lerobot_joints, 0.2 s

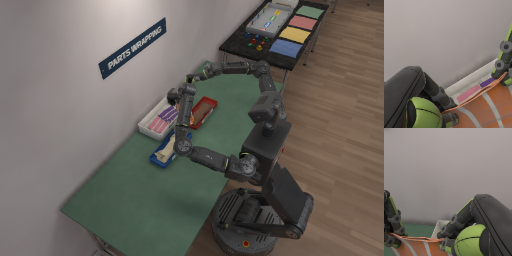R joints 124 45 -102 95 100 -39 72, 567 -72 361, 10 74 -67, 99 -4 11, 0, tips 13 40 125, 22 51 126, 3 52 126, -13 46 122, -28 49 109. L joints 106 21 -67 83 68 -89 61, 566 25 348, 11 -21 -97, -99 3 -12, 0, tips 14 -37 125, 21 -50 125, 4 -48 126, -12 -47 121, -27 -49 109. Torso joints 346. Base. Camera -171 995 1407, 38 -57 -73, -84 -54 -1
{"right_j1.pos": 123.5, "right_j2.pos": 44.7, "right_j3.pos": -102.2, "right_j4.pos": 94.9, "right_j5.pos": 100.4, "right_j6.pos": -38.7, "right_j7.pos": 72.0, "right_grip.pos": 0, "right_thumb_x.pos": 12.6, "right_thumb_y.pos": 40.2, "right_thumb_z.pos": 125.3, "right_index_x.pos": 21.6, "right_index_y.pos": 50.6, "right_index_z.pos": 125.7, "right_middle_x.pos": 3.5, "right_middle_y.pos": 51.8, "right_middle_z.pos": 126.3, "right_ring_x.pos": -12.8, "right_ring_y.pos": 46.5, "right_ring_z.pos": 121.9, "right_little_x.pos": -27.8, "right_little_y.pos": 49.0, "right_little_z.pos": 109.3, "left_j1.pos": 106.0, "left_j2.pos": 20.6, "left_j3.pos": -67.2, "left_j4.pos": 82.7, "left_j5.pos": 68.4, "left_j6.pos": -88.8, "left_j7.pos": 61.1, "left_grip.pos": 0, "left_thumb_x.pos": 14.4, "left_thumb_y.pos": -36.6, "left_thumb_z.pos": 125.3, "left_index_x.pos": 20.7, "left_index_y.pos": -49.8, "left_index_z.pos": 125.4, "left_middle_x.pos": 3.9, "left_middle_y.pos": -48.2, "left_middle_z.pos": 126.4, "left_ring_x.pos": -12.3, "left_ring_y.pos": -47.2, "left_ring_z.pos": 121.5, "left_little_x.pos": -27.2, "left_little_y.pos": -49.0, "left_little_z.pos": 109.2, "t1.pos": 346.2, "forward.pos": 0.0, "left.pos": 0.0, "turn_left.pos": 0.0}

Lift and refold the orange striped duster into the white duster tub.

{"right_j1.pos": 123.6, "right_j2.pos": 41.7, "right_j3.pos": -103.4, "right_j4.pos": 91.7, "right_j5.pos": 96.1, "right_j6.pos": -38.4, "right_j7.pos": 74.3, "right_grip.pos": 0, "right_thumb_x.pos": 17.1, "right_thumb_y.pos": 61.2, "right_thumb_z.pos": 117.6, "right_index_x.pos": 20.0, "right_index_y.pos": 39.4, "right_index_z.pos": 121.6, "right_middle_x.pos": 4.3, "right_middle_y.pos": 44.4, "right_middle_z.pos": 122.5, "right_ring_x.pos": -12.8, "right_ring_y.pos": 46.5, "right_ring_z.pos": 121.9, "right_little_x.pos": -27.7, "right_little_y.pos": 49.6, "right_little_z.pos": 109.3, "left_j1.pos": 105.5, "left_j2.pos": 19.7, "left_j3.pos": -67.8, "left_j4.pos": 79.5, "left_j5.pos": 65.8, "left_j6.pos": -85.8, "left_j7.pos": 58.3, "left_grip.pos": 0, "left_thumb_x.pos": 16.5, "left_thumb_y.pos": -58.3, "left_thumb_z.pos": 117.6, "left_index_x.pos": 19.7, "left_index_y.pos": -39.0, "left_index_z.pos": 121.7, "left_middle_x.pos": 4.6, "left_middle_y.pos": -41.9, "left_middle_z.pos": 123.2, "left_ring_x.pos": -12.3, "left_ring_y.pos": -47.1, "left_ring_z.pos": 121.5, "left_little_x.pos": -27.1, "left_little_y.pos": -49.0, "left_little_z.pos": 109.3, "t1.pos": 346.1, "forward.pos": 0.0, "left.pos": 0.0, "turn_left.pos": 0.0}
